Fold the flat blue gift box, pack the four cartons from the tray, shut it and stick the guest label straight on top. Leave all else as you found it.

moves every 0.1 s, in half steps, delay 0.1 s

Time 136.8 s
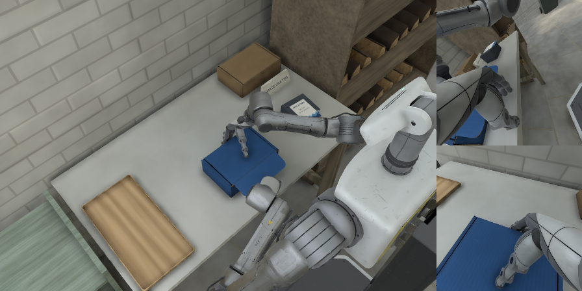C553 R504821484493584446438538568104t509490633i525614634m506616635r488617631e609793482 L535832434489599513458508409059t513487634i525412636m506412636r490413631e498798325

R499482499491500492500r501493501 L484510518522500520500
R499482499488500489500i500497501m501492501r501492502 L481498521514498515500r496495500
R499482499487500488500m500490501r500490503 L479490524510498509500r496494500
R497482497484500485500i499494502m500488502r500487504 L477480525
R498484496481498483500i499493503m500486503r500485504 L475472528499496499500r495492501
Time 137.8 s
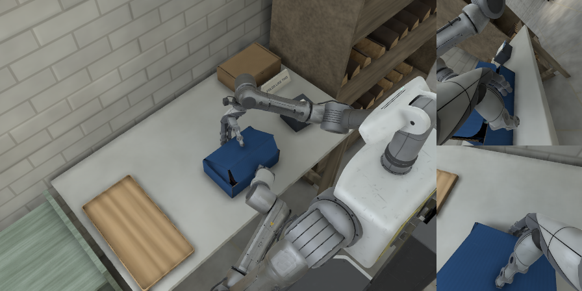C553 R501814487510566426450568553102t509490633i525610635m507607636r489609632e593780487 L525824445478594526457514411059t513487634i525412636m506412636r486408632e492796332

R497490503490500491500m500499500r500495501 L481470524491498492500r499499500
R500492500494500495500r500496501 L483480522491500492500r499500500
Rm500501500r500497501e495488509 L485486519491500495500r500501500
R504498496503500503500m500502500r500498501 L492492512493498496500
R507500493509500508500m500503500e522504512 Lr501501500
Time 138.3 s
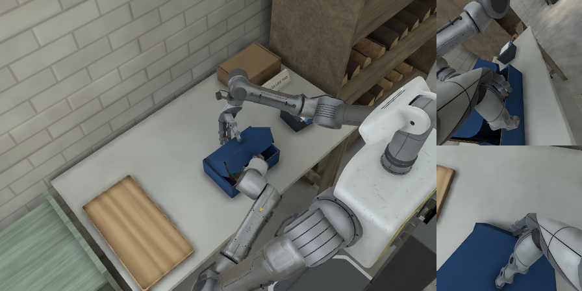C553 R500812488514560421455575548104t509490633i525613635m507608636r489610632e590777489 L521819450483597520458511410059t512487634i525412636m506412636r486410632e485792340

R511502488515500513500m500504500r500499500e533514508 L501498499
R515506484518500516500 L503498497r501500500
R515510484519500517500m500502500r500501499 L505498494
R513512485519500517500r500501499 L508498491
R512514487519500517500t500499500r500502500
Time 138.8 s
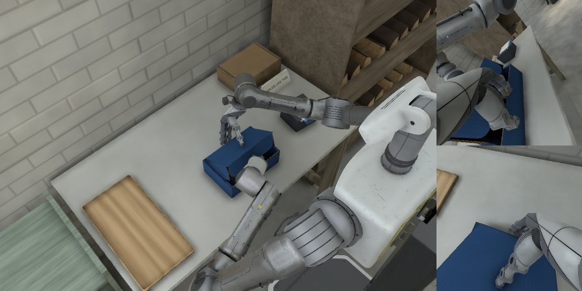C553 R502814486506572430446561558104t509490633i525613635m507612636r489610632e599783489 L522819449484597518458510410059t512487634i525412636m506412636r489412632e486792339

R512518487519500517500r500503500 L503496500r499498499
R509514490513500512500
Rt500503501 Lr498496500
R503504497503500503500 L499496501r497495500
Lr497494500
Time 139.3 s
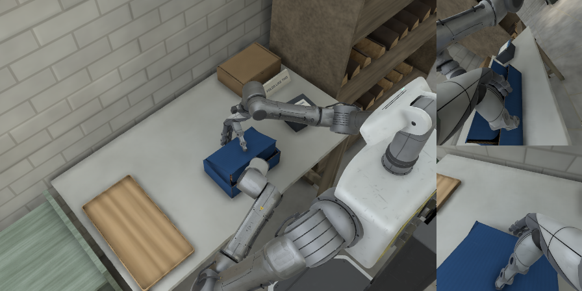C553 R503816485500579438442550564104t508488632i525613635m507612636r489613632e604787488 L523820448483597518458510410059t512487634i525412636m506412636r490414631e486793339

Rt501504501
Lr497494501
R504504496503500503500 L501494501
R510508495506502505500t501505502 L503494497
R512510495507504507500t501506502 L507496493r497495500
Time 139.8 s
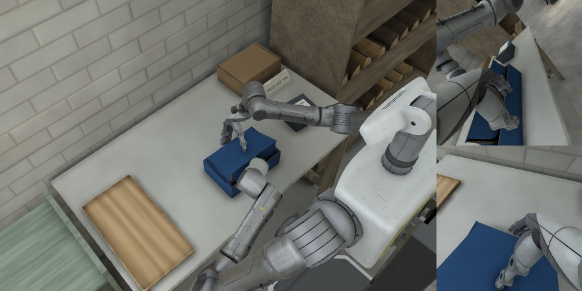C553 R503816485499579439441549564104t508488632i525613635m507612636r489613632e605787487 L523820448483597518458510410059t512487634i525412636m506412636r489411632e486793339

R514512494509504508500 L511496488
R511514494509502508500 L512494484
R508516494509500508500 L512492478
R507514495509500508500 L504490471
R505512497509500508500 L490488467r501502500
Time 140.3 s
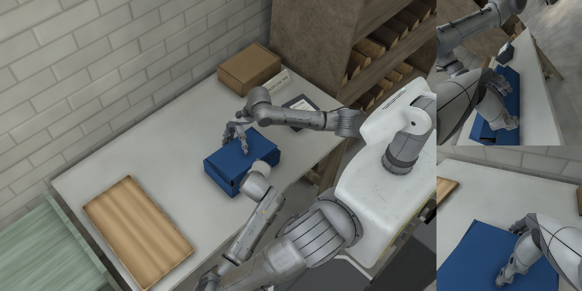C553 R505820484493582444440542568104t509491633i525613635m507612636r489613632e610791485 L525819444483597518458510410059t512487634i525412636m506412636r486407632e488793335

R505514497507500507500 L469486459r502504500
R503514497 L449486449
R501512499503500503500t500501500 L433484440
R501510499 L426484436
R504510498 L429482439500502500500
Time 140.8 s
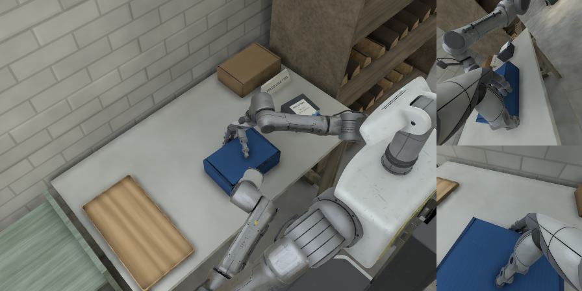C553 R505823484490584447439537570104t509491633i525613635m507612636r489613632e612793484 L513815432484597518458510410059t512487634i525412636m506412636r488411632e480780317

R504508498501500501500 L432480450499502499500
R503508500t500503500 L430480467493506496500
L420478490485514492500
L406476509478520486500e417370541
Rt501504501 L397474525474524482500e422378572
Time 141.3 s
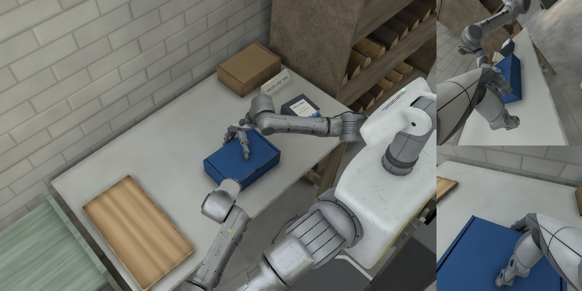C553 R505824484490585448439536570104t509491632i525613635m507612636r489613632e613793483 L494811423489598513452506412059t512487634i525412636m506412636r488411632e465752311

L408472530475522483500
L450478520485514489500
L488488505494506495500
L504496498
hold
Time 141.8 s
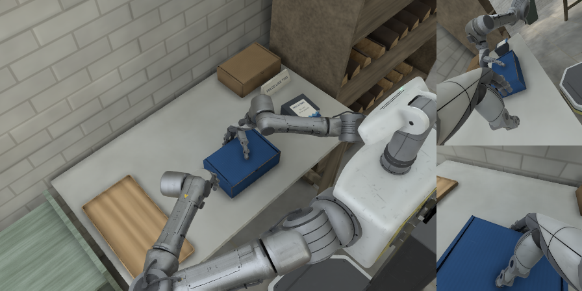C553 R505824484490585448439536570104t509491632i525613635m507612636r489613632e613794483 L479806426500600500442500419059t512487634i525412636m506412636r488411632e457740321

hold
hold
hold
hold
R499482504 L499494510499504501500
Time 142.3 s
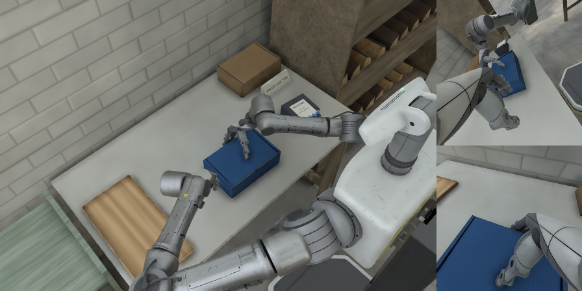C553 R505824484490585448439536570104t509491633i525613635m507612636r489613632e613794483 L479807426500600500442500419059t512487634i525412636m506412636r488411632e457741321

R493462510t501508503i500496501m500499500r500499500 L494488522496508502500
R494448513t501508502i500493501m500495500r500495500 L492486530493510502500
R502442513t501509500i500490500m500492499r500492500 L492486530493510502500
R520430520t501507499i500490500m500490500r500490500 L493484529496510502500
R536422529t501505499i500490500m500490500r500490500e513470539 L494484527496512502500
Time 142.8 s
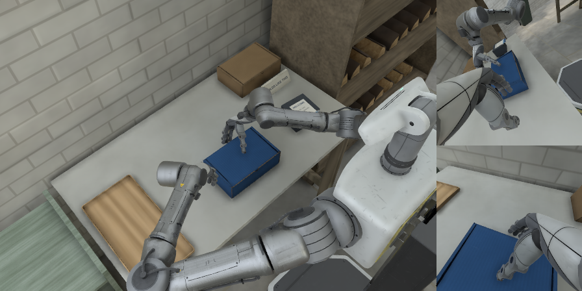C553 R504814486490585448439536571085t511502635i524603636m507606635r489606632e611790488 L477804432499600496436496423059t512487634i525412636m506412636r488411632e455741331

R550424540t501506499i500490500m500489500r500490500 L493484526495512503500
R559436542501498501500t501509500i500490500m500489500r500489500 L494486527495510503500
R569454527519498509500t502510500i500490500m500489500r500489500 L492486527496510502500
R578472503538500518500t502511500i500490500m500489500r500489500 L494488524496508502500
R582484480552500525500t502510500i500489500m500489500r500490500 L495490517496506502500
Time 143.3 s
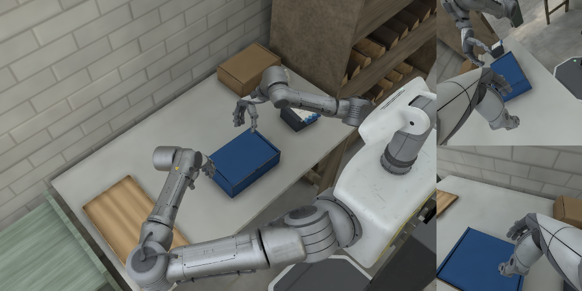C553 R518799495486589456438527573057t513514634i524586636m507588635r489589632e624787494 L474801439497600492429492430059t512487634i525412636m506412636r488411632e453740341

R582488466557500529500t501509500i500493500m500489500r500489500 L498490514496506502500
R579492460558500531500t501507500i500495500m500495500r500494500 L498492511499506501500
R577496459558500531500t500502500i500496500m500496500r500495500 L498492511499504501500
R576498461560500529500t500502500m500498500 L498496509499504501500
R577500459561500531500t500507499i500494499m500496499 L499496507
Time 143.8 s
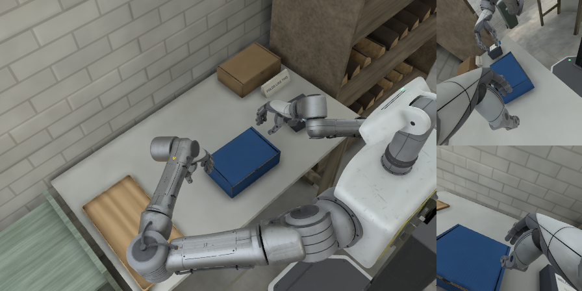C553 R537796489462592503438472574035t514525634i524576636m507576635r489576632e653798479 L473799443496599490426490434059t512487634i525412636m506412636r488411632e453740347

R579500460561500531500t500500501i501500500m500499500e632516401
R581502460561500531500t500499500e636500396
R585504469558500528500t500498500i500502500e633482402
R588508477552500523500e626466417
R582512493535498512500e602454455
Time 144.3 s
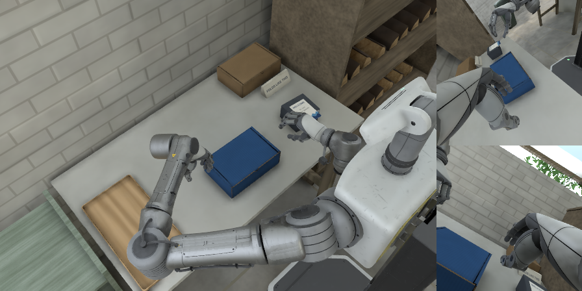C553 R556794483441566547453425547032t515526634i525575635m507575635r489575632e686796455 L473799443495599490425490435059t512487634i525412636m506412636r488411632e453740347

R573514512519500503500e581448487
R568514526508502500500e565446505
R565516529506504500500e559444510
R564520531504504501500
R563522532503506500500 L501498499
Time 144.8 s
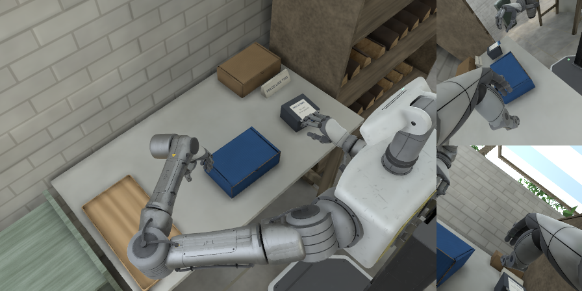C553 R574797488440557556456418536032t515527634i525574635m507575635r489575632e704782455 L472799443495599490425490435059t512487634i525412636m506412636r488411632e453740347

R560526535501510499500
R557530535500512500500
R556536537497514500500
R554538538497518500500
R549540536494520500500
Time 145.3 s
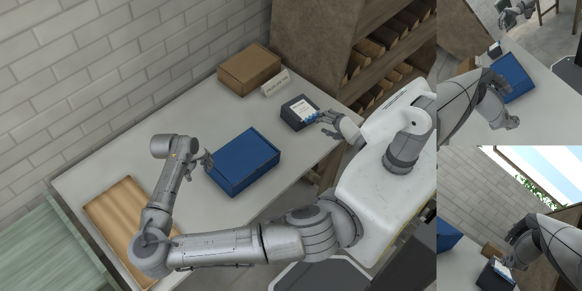C553 R589805498445557561460418540032t515527634i525574635m507575635r489575632e711774454 L472799443495599490425490434059t512487634i525412636m506412636r488411632e453740348

R540538533494520500500
R528528523496514502500e497508492
R516514512497510500500e497506497
R507504504
hold
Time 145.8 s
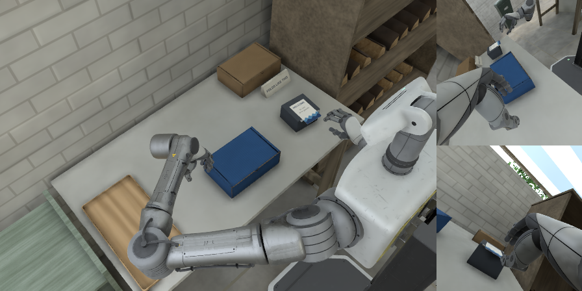C553 R597812504453559566466419548032t515527634i525574635m507575635r489575632e712775451 L472799444495599490425490435059t512487634i525412636m506412636r488411632e453740348

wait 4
L500498497
L501498496
hold
hold
hold
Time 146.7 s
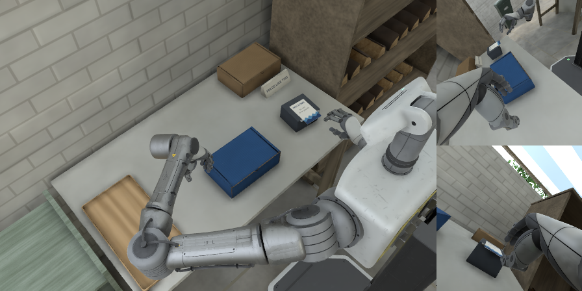C553 R597812504453559566466419548032t515527634i525574635m507575635r489575632e712775451 L473799443495599490425490435059t512487634i525412636m506412636r488411632e453740347

R491522510
R479542524
R473548530
R475536528500498500500t500501500i500499500m500498500r500497500
R477522528t501504500i500496500m500495500r500494500 L501498499
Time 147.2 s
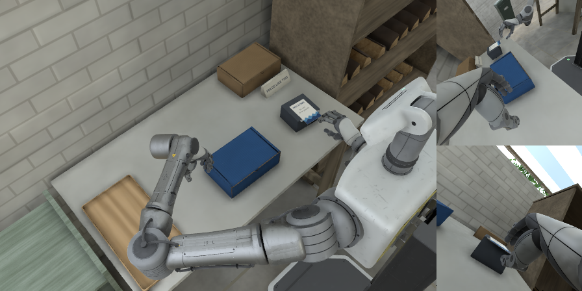C553 R593821510453559566466419548031t515527634i525574635m507574635r489575632e705781454 L472799443495599490425489435059t512487634i525412636m506412636r488411632e453740347

R477510528i500496500m500495500r500494500
R480502528t501504500i500496500m500495500r500495500
R480500528t500503500i500496500
R480498528t500503500
R482498526t500501500i500499500m500499500
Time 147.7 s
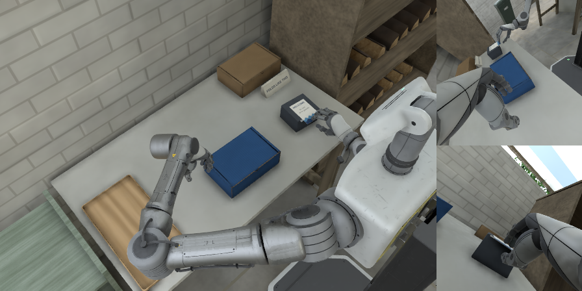C553 R587823518453559565465419548019t516532634i525568635m507568635r489568632e700784458 L472799443495599490425489435059t512487634i525412636m506412636r488411632e453740347

R488498516t500506499i500497499m500497499
R496498504t500501500i500499500m500499500
Rt500503500i500498500m500499500
Rt500498501i500501501r500498500
Rt500502500i500497500m500495500r500494500
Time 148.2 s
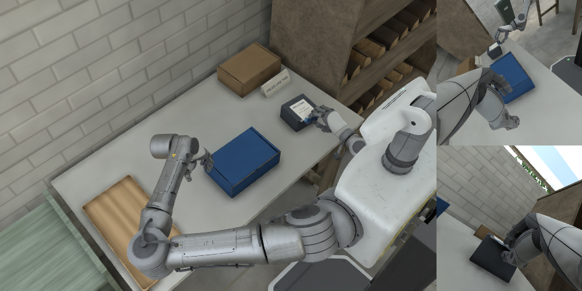C553 R585823520453559565465419548014t516535634i525566635m507566635r489567632e699785460 L473799443495599490425490435059t512487634i525412636m506412636r488411632e453740347

Rt501503500i500495500
Rt501504500m500495500r500494499
Rt501503500i500495500m500500499r500494499
Rt500503500i500500499m500500499r500494500
Rt500503500i500500499
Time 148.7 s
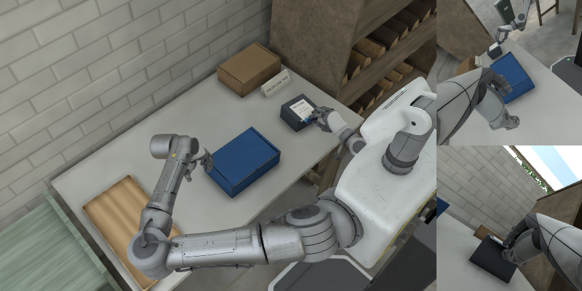C553 R585822520453559566466419548007t517539634i525562636m507563635r489558632e699785460 L472799443495599490425490435059t512487634i525412636m506412636r488411632e453740347

Rt501503500r500501500
Rt501504500i500501500
hold
Rt499500500r500499499
Rt500504498i499497499m500498499r500498499
Rt500507497i499496499m500497499
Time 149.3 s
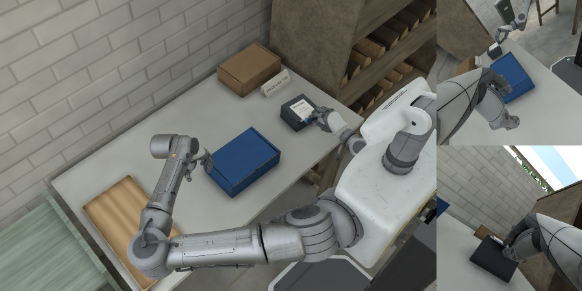C553 R585823520453559565465419548005t517542634i525562635m507563635r489560631e699785460 L473799443495599490425490435059t512487634i525412636m506412636r488411632e453740347

Rt500507497
Rt500505499i500498500r500499500
Rt500504499
Rt500504499
Rt500506498i500497499r500498499
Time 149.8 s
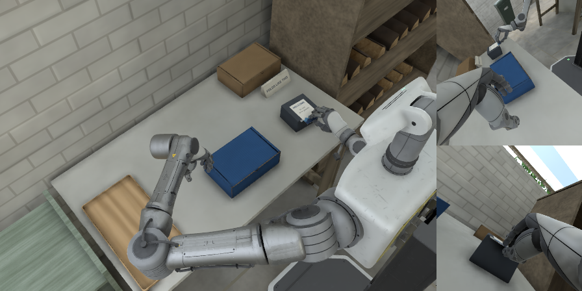C553 R585823520453559566466419548003t517543634i525562635m507563635r489559631e699785460 L473799443495599490425490435059t512487634i525412636m506412636r488411632e453740347

R501496499t500507498m499497499
R503490497t500509497i499496498
R504484496t500509497i499495498m500496499
R505476491t500509497i499494498
R509460487t500508497i499494498m500497499r500498499
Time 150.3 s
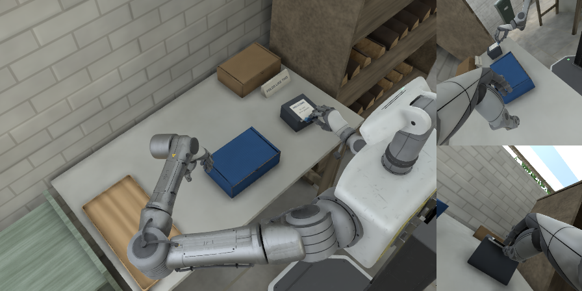C553 R586820520453559565465419548000t518547633i524561634m507561635r489558631e700784459 L472799443495599490425489435059t512487634i525412636m506412636r488411632e453740347

R513444482t499508497i499493498m500496498e521480497
R515434484t499507497i499494498e524474500
R513430482t499507498e523474502
R509436487t499507497
R502446489t499507497
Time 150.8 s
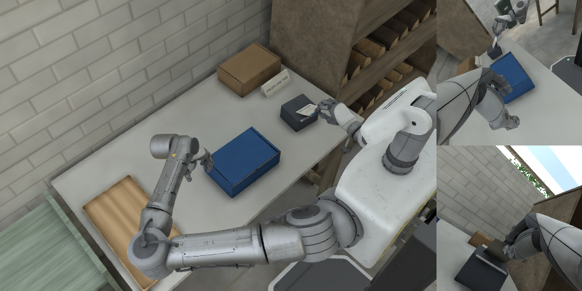C553 R589804515453559565465420548000t518547633i524560634m507560634r489557630e706778459 L473799443495599490425490435059t512487634i525412636m506412636r488411632e453740347

R484458488t498508497
R461470484500500500500t498508497
R430476480t498508497e440554513
R406478472499498499500t498507497e415568520
R391480466497498497500t498507497e395576521 L499500499499500499500
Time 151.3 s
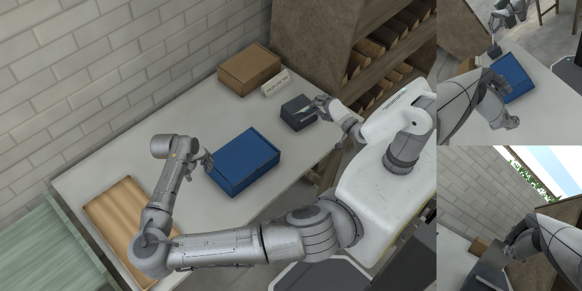C553 R576797511453560565465420548000t518547633i524560634m507560634r489557630e696787461 L473799443495599490425489434059t512487634i525412636m506412636r488411632e453740347

R385482461497496497500t498507497e383576516
R383484457497496497500t498507498e375568511 L501498499
R390488455496496499500t498507498e376558504
R401492454t497508497e387546498
R414496452497498497500t497508497e399538493
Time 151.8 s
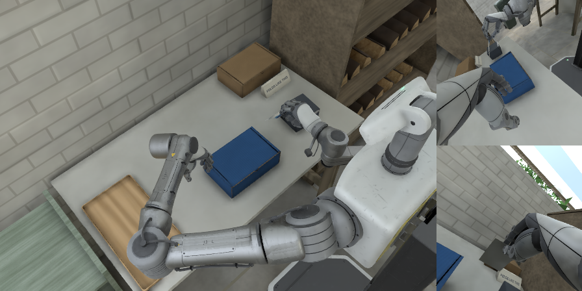C553 R547794501453563562462422550000t518547633i524559634m507560634r489557630e666803462 L472799443496599489425489435059t512487634i525412636m506412636r488411632e453740348

R420496452497496497500t497507497e406530488
R424498453t497507497e411524485
R427498453497498500500t497507497e414520482
R428498451496498499500t497507497e415516481
R431498449t497507497e418512478
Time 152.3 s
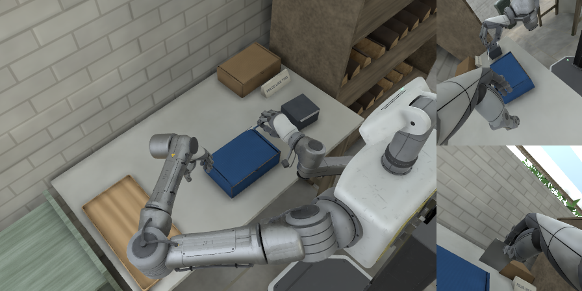C553 R527794489453565560460424551000t518547633i524559634m507560634r489557630e642810457 L472799443496599489425489435059t512487634i525412636m506412636r488411632e453740348

R433498448497496497500t496507497e422508476
R441498449t496507497e431506475
R449498455t496507497e439504478
R467498468t496507497
R482496481497498500500t496507497
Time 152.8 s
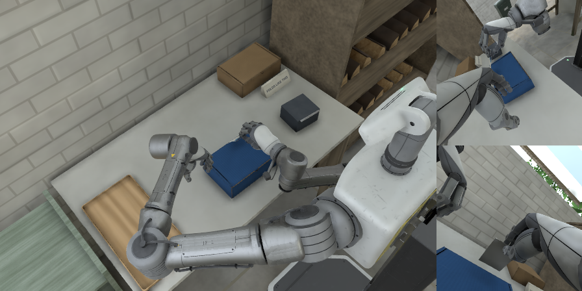C553 R512794477453566558458425552000t518547632i524559634m507560634r489557630e626812451 L472799443496599489425490435059t512487634i525412636m506412636r488411632e453740348

R495498493t496507498
Rt496507498
R503500500500500500500t496508497
R503498500t495507497
R503500500t495507497 L503498500
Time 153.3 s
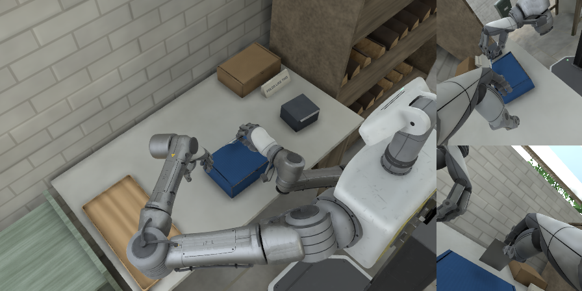C553 R511794476453567557458426552000t518547633i524559634m507560634r489557630e625812450 L472799443496599489425490435059t512487634i525412636m506412636r488411632e453740348

R505504497500498500500t495507497 L502498507
R510510495t495507497 L502498515
R510514495500498500500t495507497 L504500522
R507516498t495507497 L510502525
R504514498t495507497 L511504526
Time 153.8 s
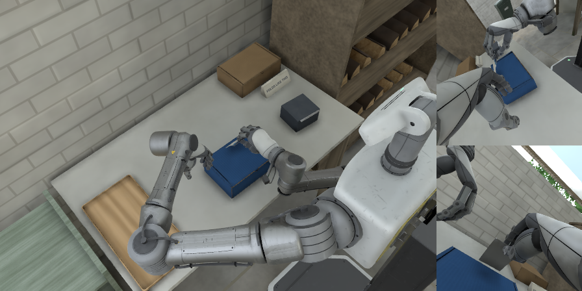C553 R512797475452567557457426552000t518546633i524559634m507560634r489557630e628812450 L473800447496599489425489435059t512487634i525412636m506412636r488411632e453741352

R503514500t495507497 L514504526
R503516500t495507497 L518504525
R504518498500498500500t495507497i500495498 L523504526
R510518492t495508498 L527504527
R516520485t495508498 L531506528
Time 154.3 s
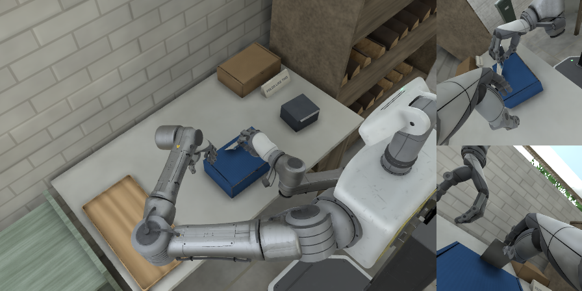C553 R512801474452567556456426551000t518546633i525559634m507560634r489557630e630812450 L477801454496599489425489435059t512487634i525412636m506412636r488411632e454743359

R519522479t495508498i499496499e518502495 L537510531
R520526478t495507497e518502495 L540512533
R519528479t495507497i499495498e518502492 L542514537
R518532483t495507497i499494498e518502492 L546516541501500501500
R513532485t495508497 L550518543
